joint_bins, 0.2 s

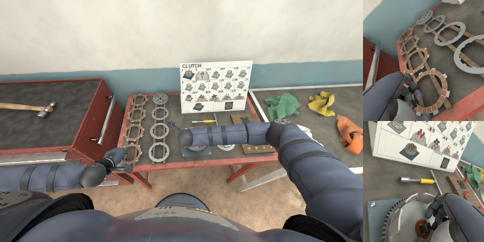R joints 62 15 -104 99 29 -100 129, 457 -45 835, 1 -2 -100, 81 -59 2, 23, tips 17 20 107, 16 73 108, 6 44 68, -10 41 60, -22 40 54. L joints 26 78 -87 136 -9 -63 101, 306 294 843, 0 0 -100, -99 -15 0, 15, tips 17 -26 106, 17 -68 107, 6 -43 74, -10 -40 66, -22 -39 60. Torso joints 774. Base. Camera 122 6 1475, 58 5 -82, 8 -100 0

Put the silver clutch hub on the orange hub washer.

128 128 128 128 128 128 128 62 128 128 128 128 128 127 128 127 130 128 128 128 128 128 128 128 128 128 128 128 128 128 40 128 128 128 128 128 128 128 128 128 128 128 128 128 128 128 128 128 128 128
